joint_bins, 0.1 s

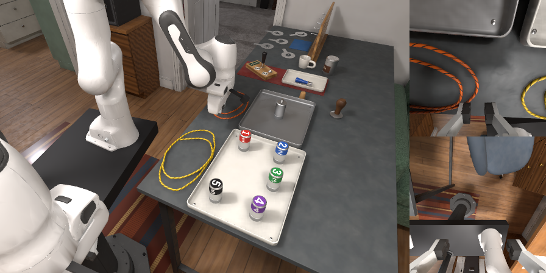R joints 28 -35 -12 149 -7 66 22, 409 -264 1088, 0 0 -100, 0 -100 0, 80. L joints -18 1 -2 152 0 28 -26, 459 505 879, 0 0 -100, -10 -99 0, 18. Camera 644 -342 1528, -21 70 -68, 96 29 0

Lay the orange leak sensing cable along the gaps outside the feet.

128 128 128 128 128 128 128 255 128 136 128 128 129 121 126 59
